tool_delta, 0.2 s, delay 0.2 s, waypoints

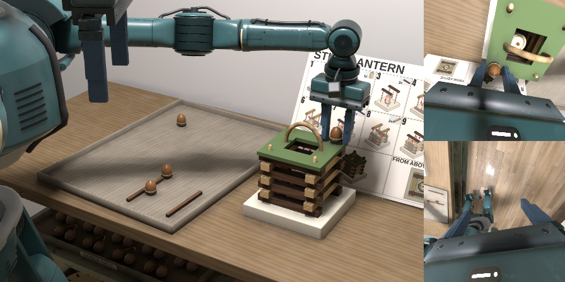R -123 293 784, 0 100 0, -8 0 -100, 110. L 252 632 1317, -1 100 0, -85 -1 53, 36. Base. Camera 799, 0 44 90, 100 1 0

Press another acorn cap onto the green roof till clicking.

R499500500 L494528460500499500500 B500500500
